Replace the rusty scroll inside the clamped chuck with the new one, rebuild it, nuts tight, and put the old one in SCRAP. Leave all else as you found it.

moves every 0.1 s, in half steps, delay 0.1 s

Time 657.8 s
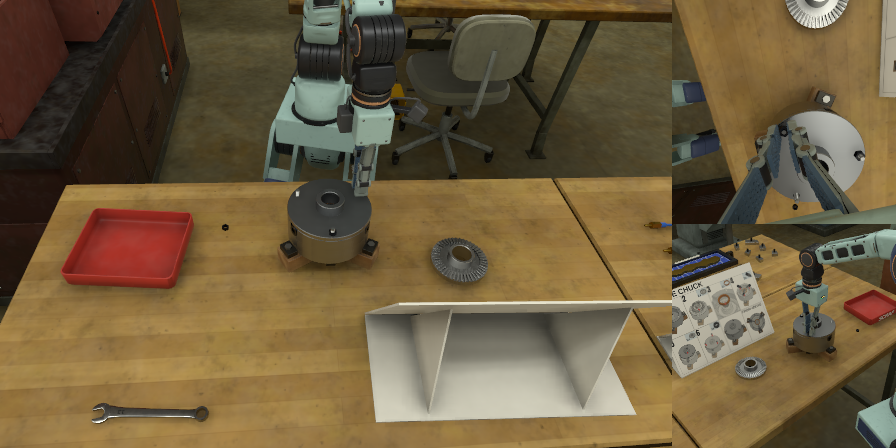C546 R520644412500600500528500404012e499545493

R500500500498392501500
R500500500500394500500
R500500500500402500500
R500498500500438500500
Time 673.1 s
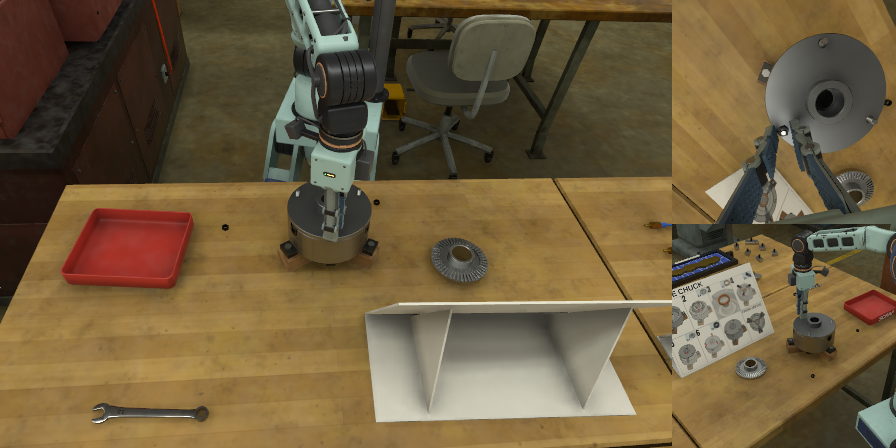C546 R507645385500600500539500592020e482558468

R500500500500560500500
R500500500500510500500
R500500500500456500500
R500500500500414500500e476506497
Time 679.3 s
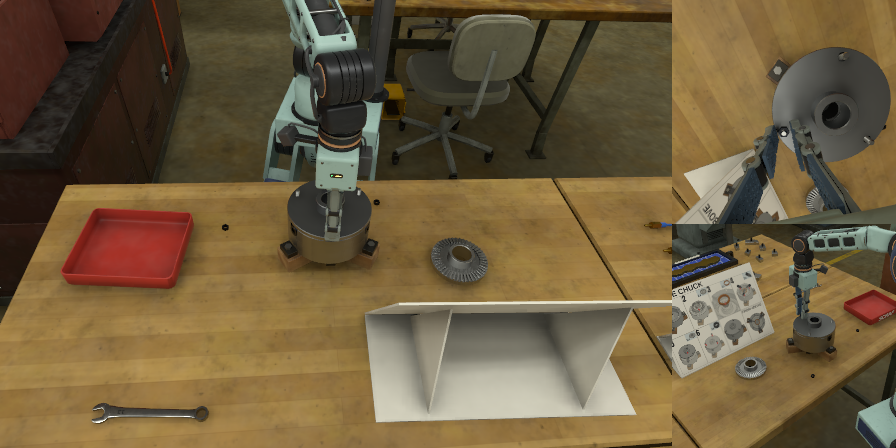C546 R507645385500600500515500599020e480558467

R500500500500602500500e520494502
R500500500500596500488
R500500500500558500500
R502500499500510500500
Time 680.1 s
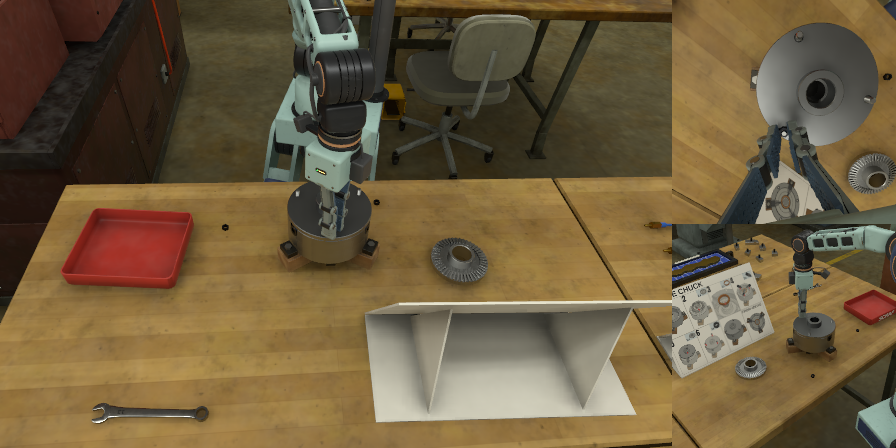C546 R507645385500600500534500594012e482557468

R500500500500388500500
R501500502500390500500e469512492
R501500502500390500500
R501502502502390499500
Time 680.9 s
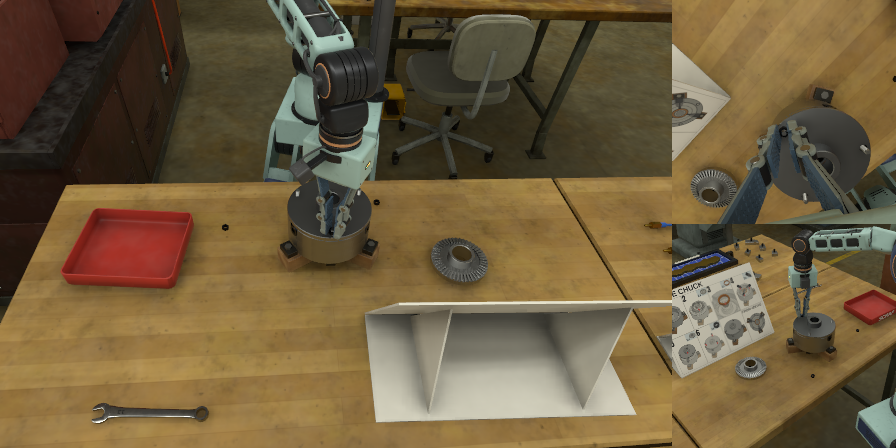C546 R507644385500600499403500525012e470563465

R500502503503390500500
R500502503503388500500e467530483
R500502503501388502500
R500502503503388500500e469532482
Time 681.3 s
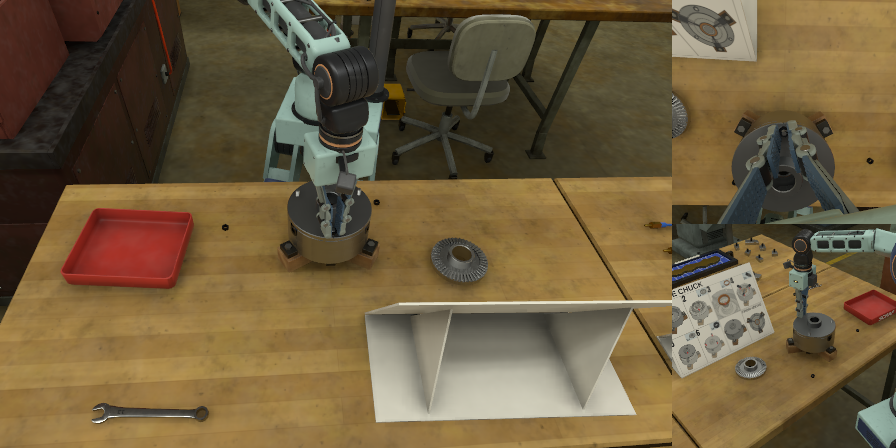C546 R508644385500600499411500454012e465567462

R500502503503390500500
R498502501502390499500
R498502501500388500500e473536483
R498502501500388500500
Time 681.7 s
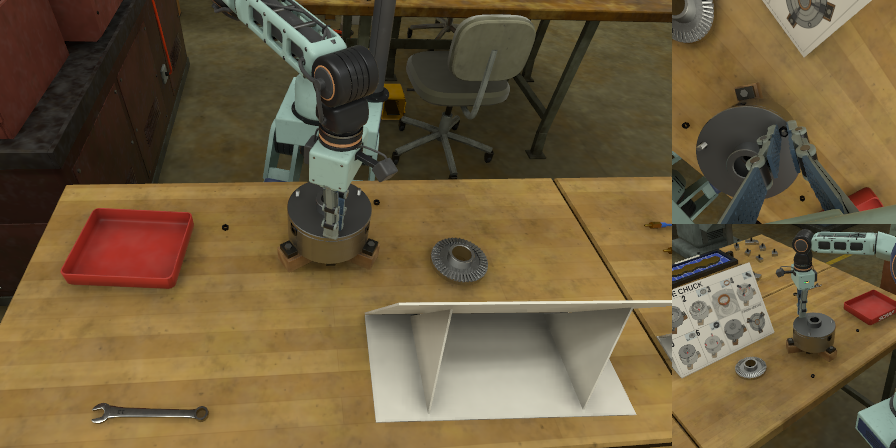C546 R508644385500600499485499401012e458575458

R498502501501390502500
R498502501501390502500e479534481
R498502501500390500500
R498502501502390499500
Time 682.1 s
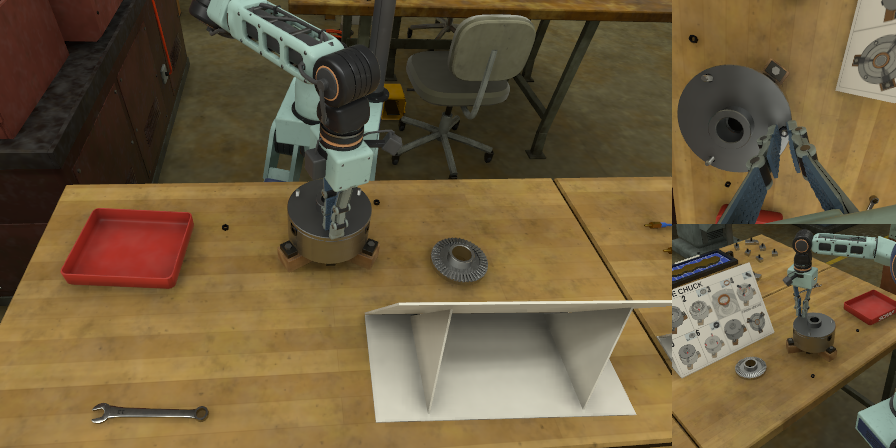C546 R508644385500600499554500416012e454581455

R498502501503388500500e487538482
R498504501501396502510
R498504501500434500508
R500504500500474500500
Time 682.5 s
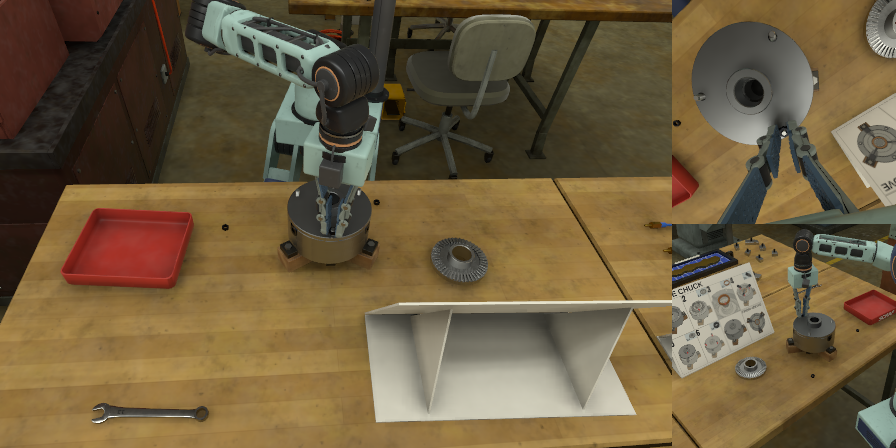C546 R507644385500600499598500478016e451588452

R502500499
hold
hold
hold
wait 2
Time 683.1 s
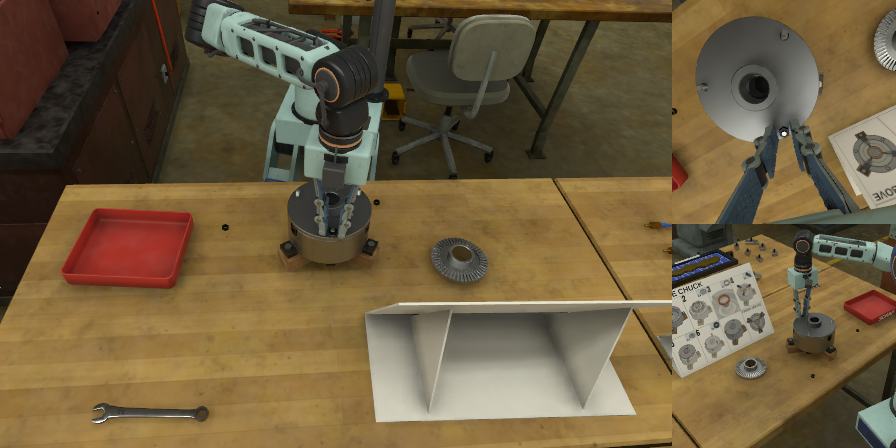C546 R507644385500600499599500483020e451588452

R500500500500546500500e503492503
R500500500500592500500
R500500500500608500500
R498498501500610500500e513470515
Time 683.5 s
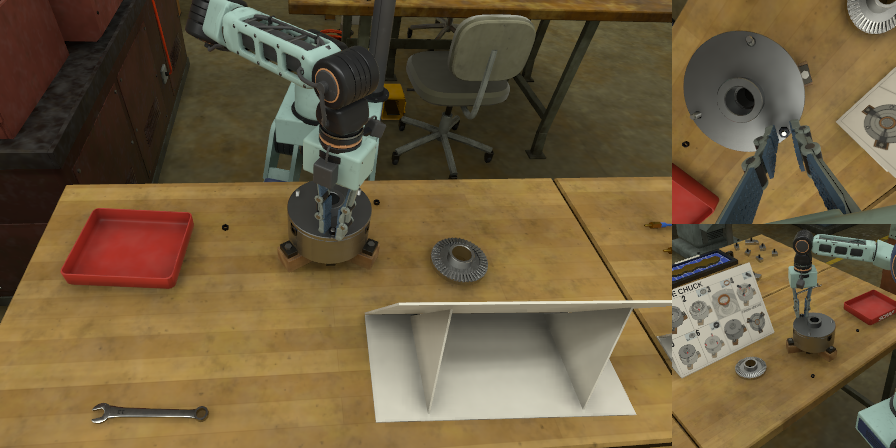C546 R507644385500600500582500443020e452586453

R500498500500612500500
R500500500499608498500
R500500500499608498500e517468517
R498500501500610500500
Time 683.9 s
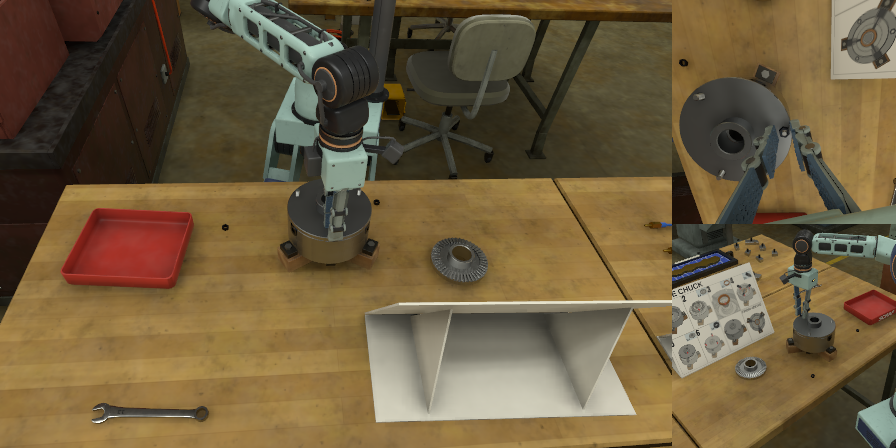C546 R507644385500600500503500400020e456577457

R500500500500610500500e522472513
R500498500500610500500
R500500500500610500500
R502498499500610500500e526472515
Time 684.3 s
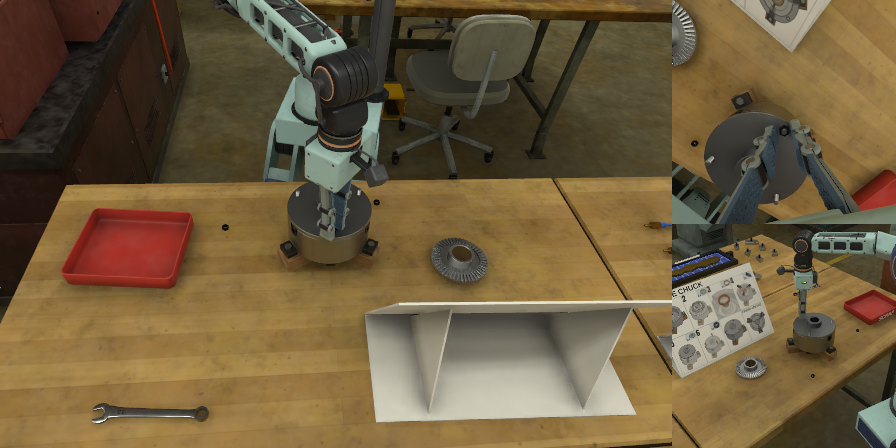C546 R507645385500600500429500430020e462570461

R500498500500610500500
R497500500500610500500
R502500499499608498500e527476514
R500500500499610498500
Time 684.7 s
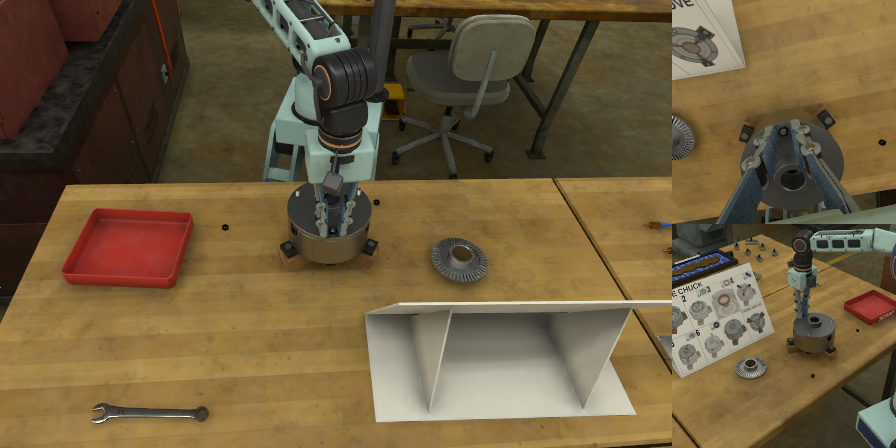C546 R507644385500600500400500494020e467566463

R500500500500610500500e529480512
R501498502500610500500
R500498500500610500500e527484511
R500500500500610500500
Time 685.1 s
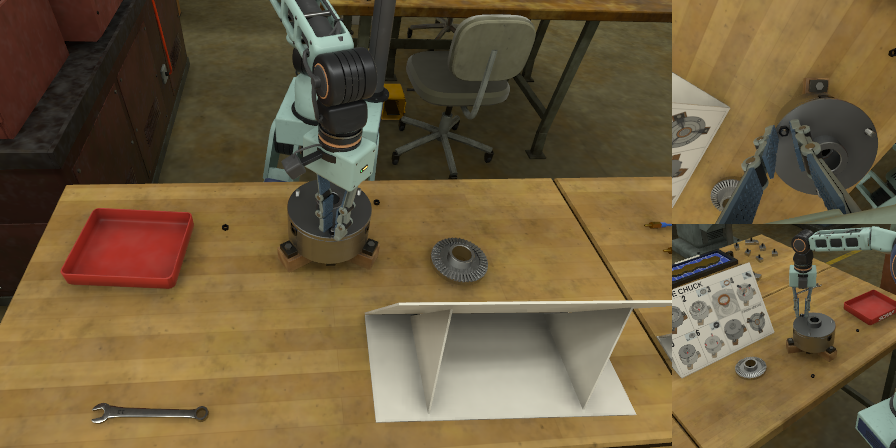C546 R507644385500600500428500570020e473561465

R499500498500610500500
R500500500500608500500e525488508
R500498500500610500500
R500500500500610500500
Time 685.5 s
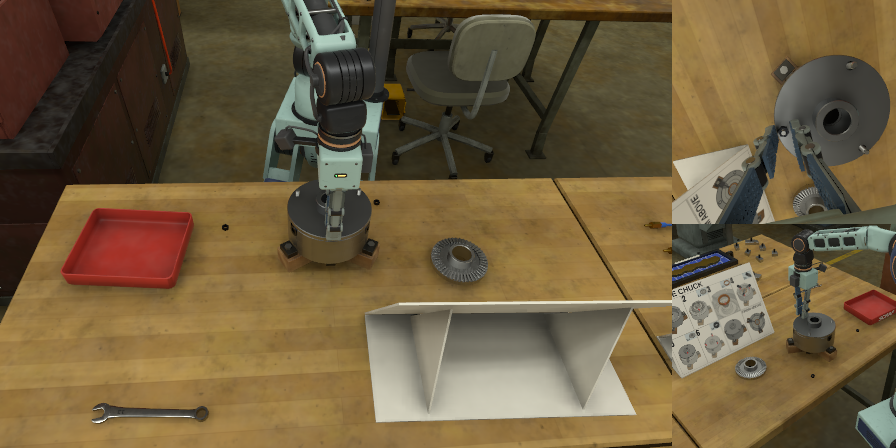C546 R507644385500600500503500600020e479559467

R500500500498608501500e522492508
R500500500498600501488
R500500500500562500500
R501500502500512500500
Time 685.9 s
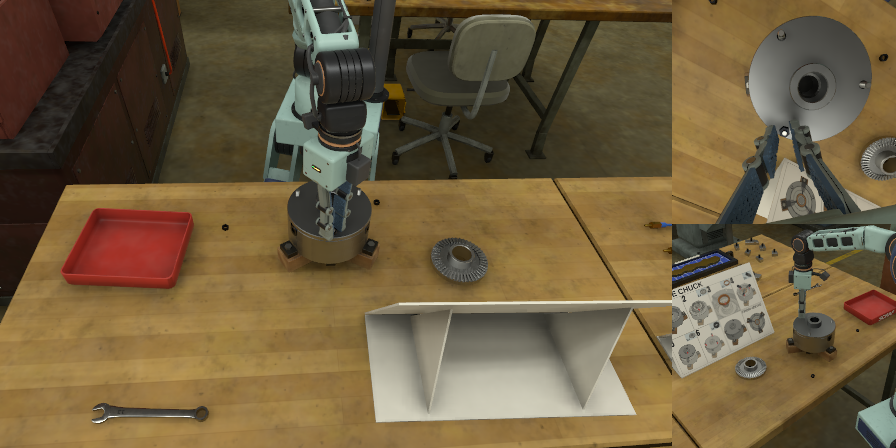C546 R507644385500600500571500571015e484557469

R500500500500454500500
R500500500500412500500
R500500500500394500495e472508492
R500500500500390500500
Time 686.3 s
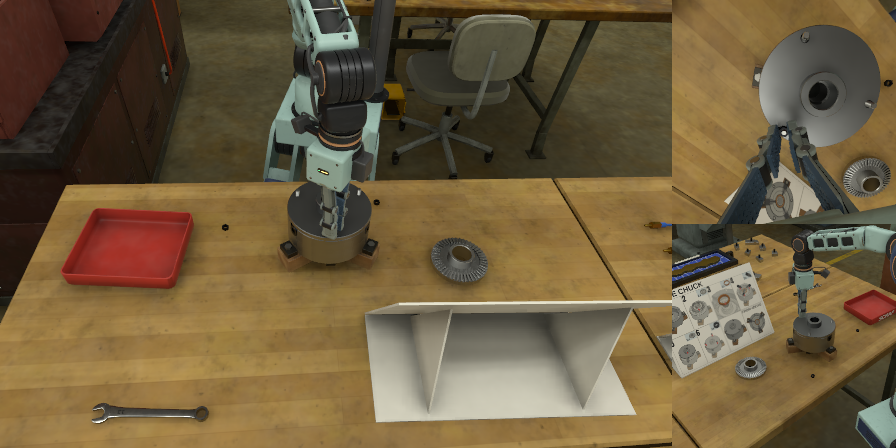C546 R507644385500600499537501593012e483557468

R500500500500390500500
R500500500501390502500e471514490
R500500500501390502500
R498500501502392499500
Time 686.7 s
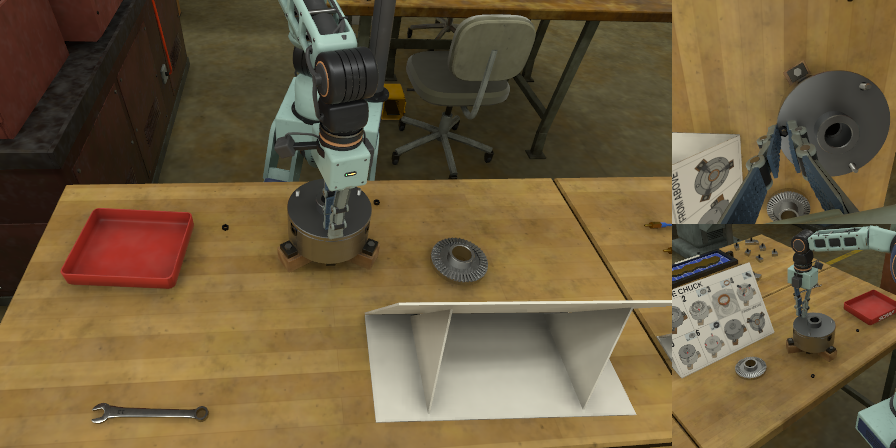C546 R507644385499600499448500585012e476560466

R498500501502392499500e468518490
R500500500500392500500
R500500500500390500500
R500502500501392502500e469524485
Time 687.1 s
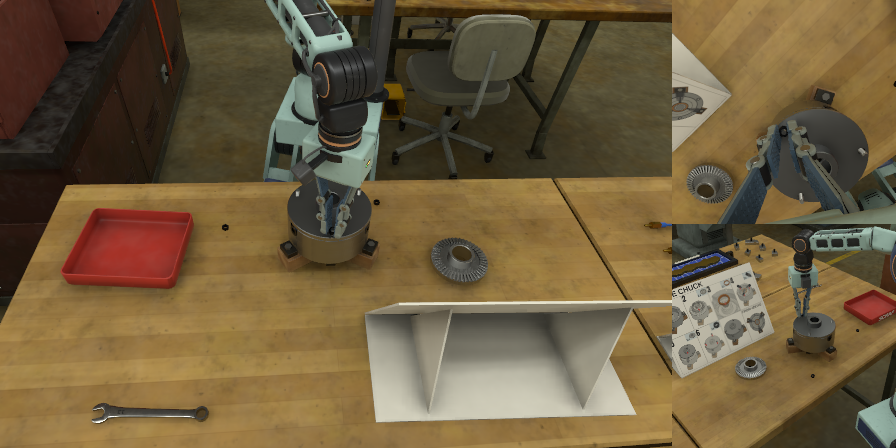C546 R507644385500600499402500520012e470563464

R498502501501392502500
R498502501500390500500
R498502501502390499500e469530485
R500502500501390502500
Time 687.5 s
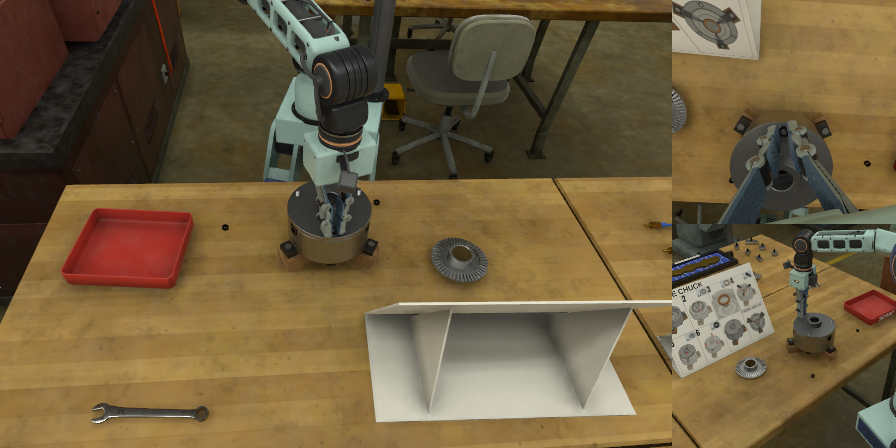C546 R507644385500600499419500442012e463569461

R498502501501392502500e472532482
R498502501500392500500
R498502501502390499500
R498502501501390502500e479536481
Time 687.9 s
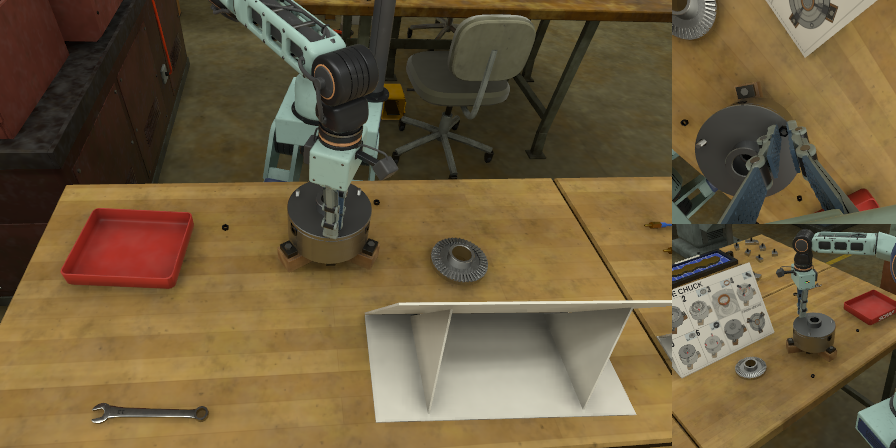C546 R507644385500600499487499401012e457575458

R498502501501390502500
R498502501502392499500
R500502503502392499500e482534481
R500502503501392502500
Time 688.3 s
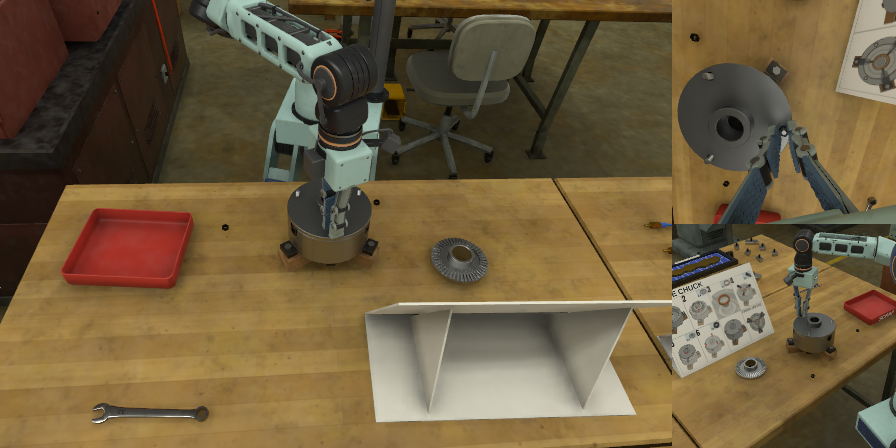C546 R507644385500600500555499417012e454581456

R500502503501390502500e487536482
R500502503500398500510
R500502503502434499508
R500502500500474500500
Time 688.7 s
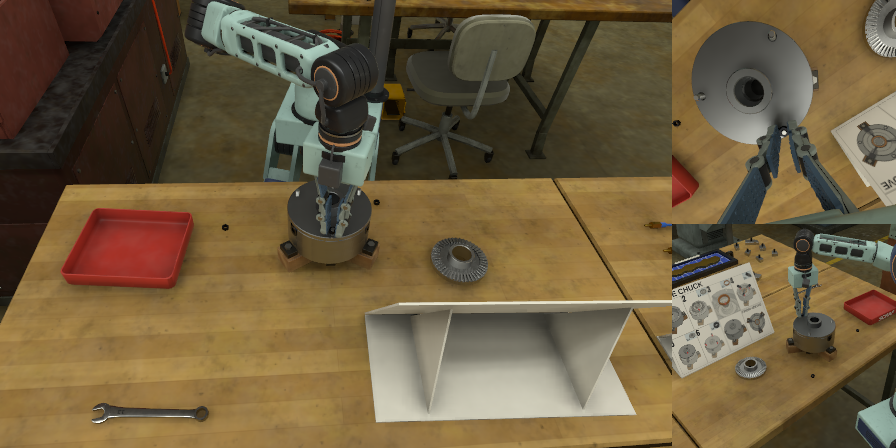C546 R507644385500600500598500480021e451588452

R502502499500494500500
hold
hold
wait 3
R500500500500546500500
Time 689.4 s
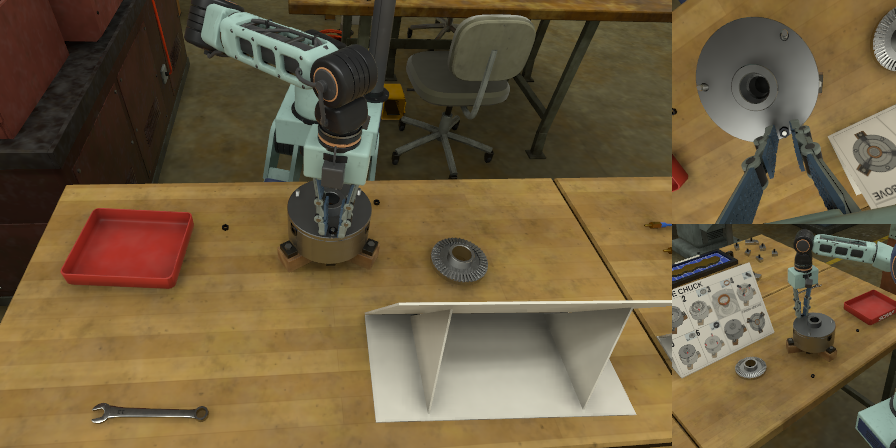C546 R507644385500600500599500483020e451589452

R500500500500592500500e509476511
R500498500500610500500
R500500500500608500500e513470512
R500498500500610500500
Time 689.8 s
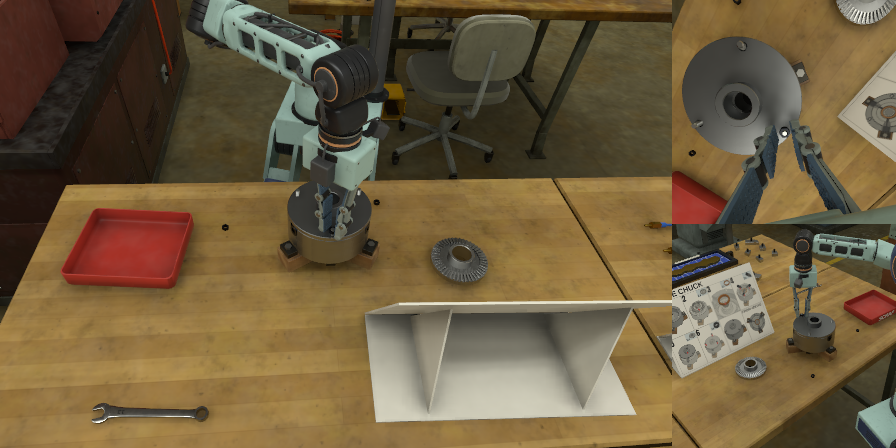C546 R507644385500600500576500435020e453584454

R500500500500612500500e517468517
R500500500500612500500
R500500500500610500500e519470516
R500498500500608500500
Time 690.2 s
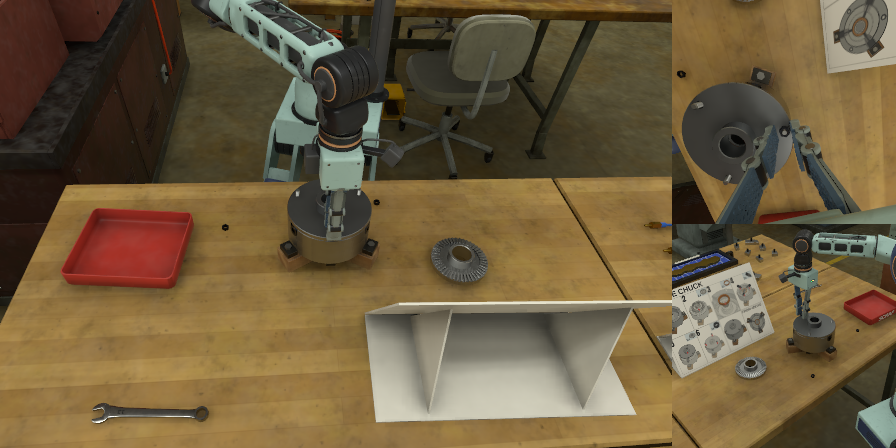C546 R507644385500600500503500400020e457577457

R500500500500610500500
R500498500500610500500e524472516
R500498500499610498500
R499500498499610498500
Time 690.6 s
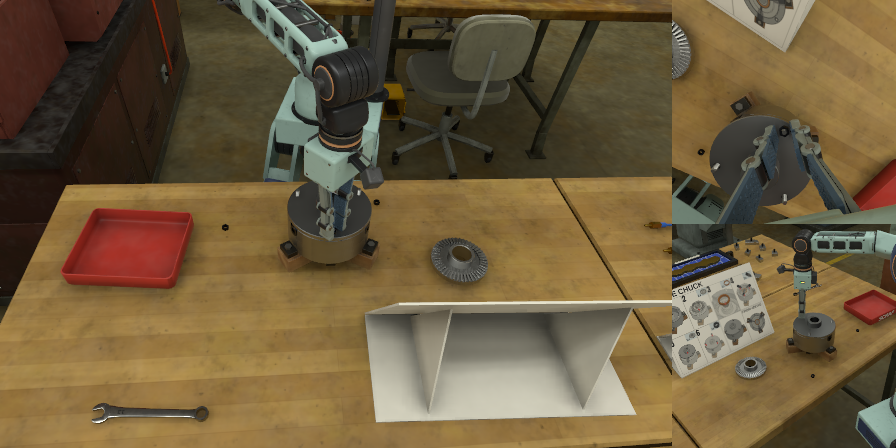C546 R507644385500600500428500430020e462570460

R500500500500610500500e527476514
R501500502500608500500
R500500500500610500500
R500498500500610500500e529480510
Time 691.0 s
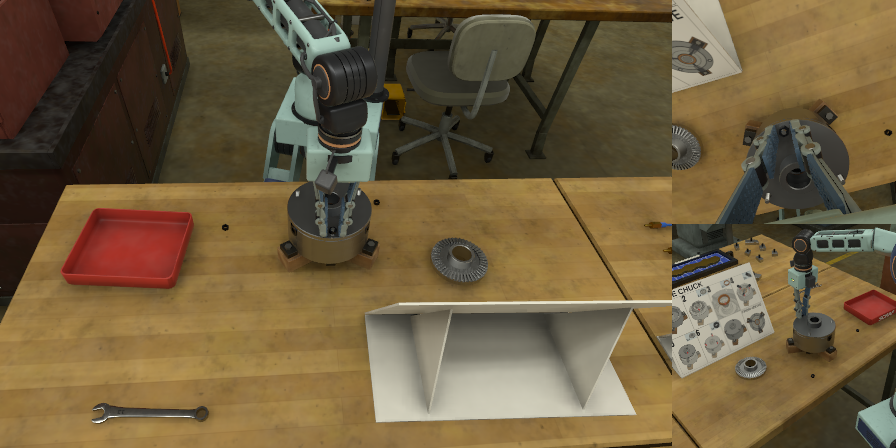C546 R507644385500600500401500516020e470563464

R500498500500610500500
R500500500500610500500
R500500500500610500500e526486509
R499500498500610500500
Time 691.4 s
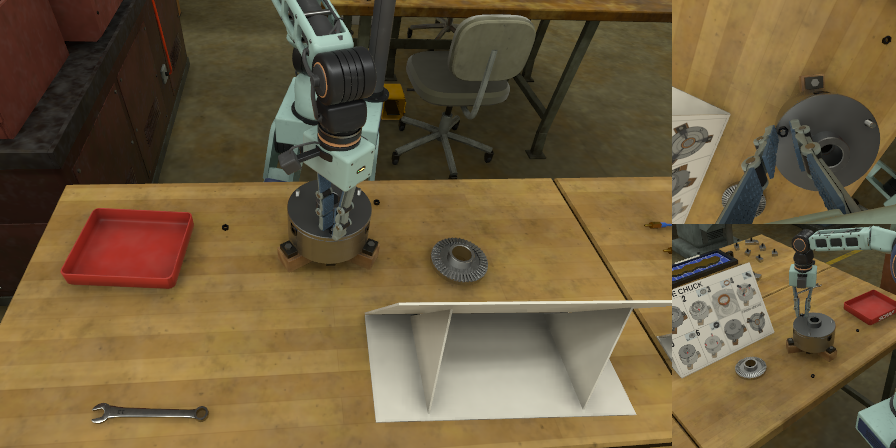C546 R507644385500600500436500577020e475560466

R499498498500610500500
R503498500498610501500e525490508
R501500502498610501500
R500500500500608500500
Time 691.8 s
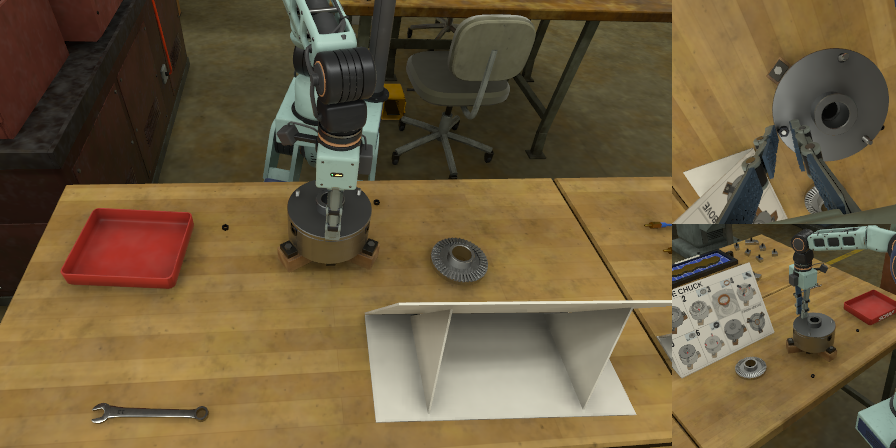C546 R507644385500600500515500599020e480558468

R500500500500602500488
R500500500500564500500
R500500500500512500500
R500500500500454500500e485504497
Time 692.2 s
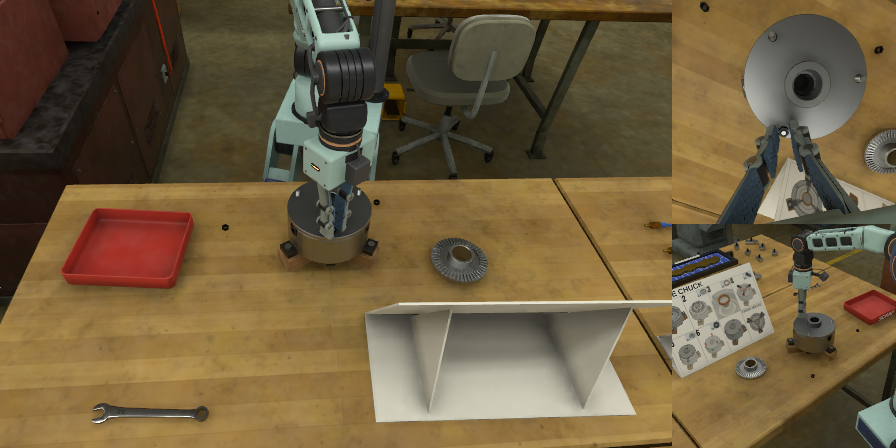C546 R507644385500600500574500568013e485556469

R500500500500412500500
R500500500500392500495
R500500500500390500500e474508493
R500500500500392500500
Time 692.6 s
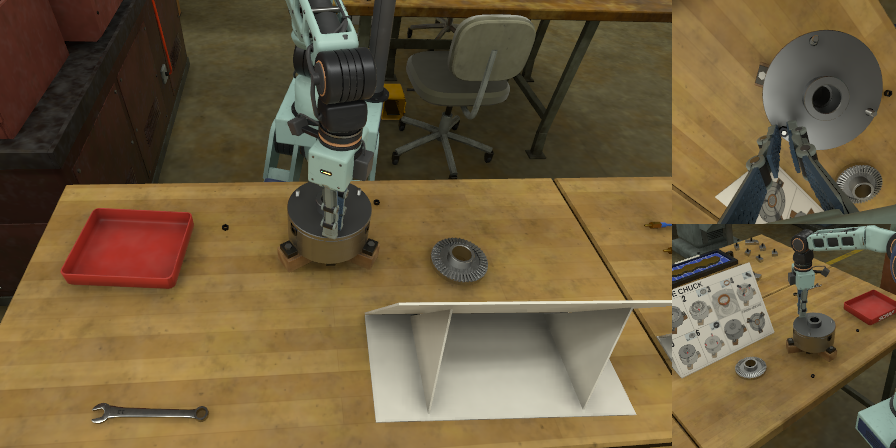C546 R507644385500600500528500596012e482558468

R500500500500392500500
R501500502500392500500e469516492
R501500502500392500500
R501500502502392499500
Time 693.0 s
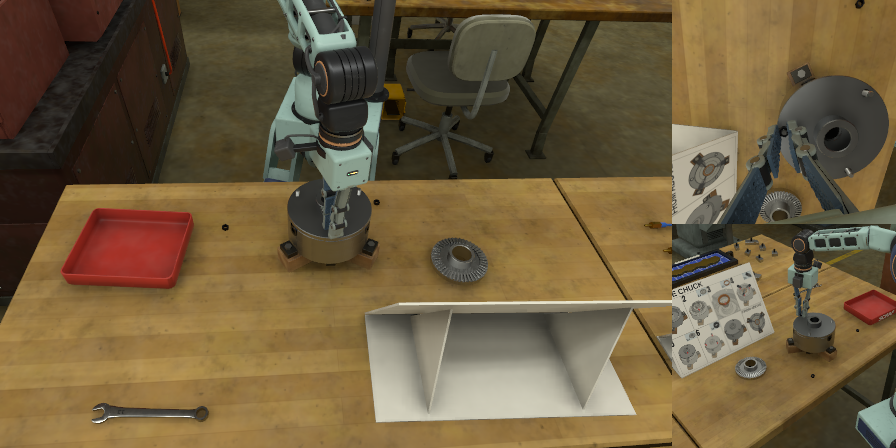C546 R507644385500600499441500581012e474561466

R501500502503390500500e470520486
R500500503501390502500
R500500503500390500500
R500500503502390499500e467526483
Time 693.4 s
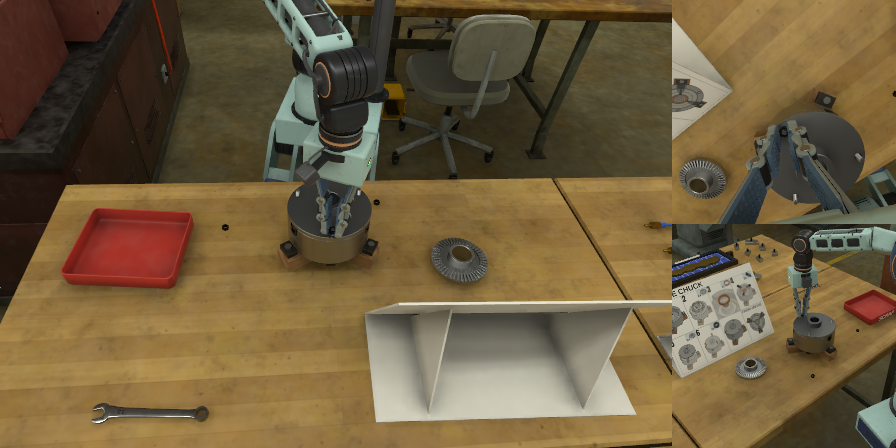C546 R507644385500600499402500522012e470563464

R500500503503390500500
R500500503501390502500e469530482
R500502503501390502500
R498502501503390500500
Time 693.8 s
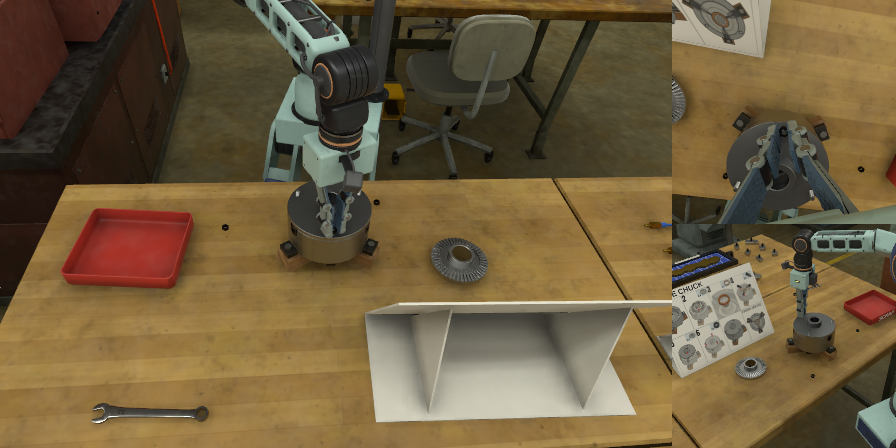C546 R507644385500600499418499443012e463569461

R498502501503390500500e475534482
R498502501502392499500
R498502501500390500500e475534482
R498502501500392500500
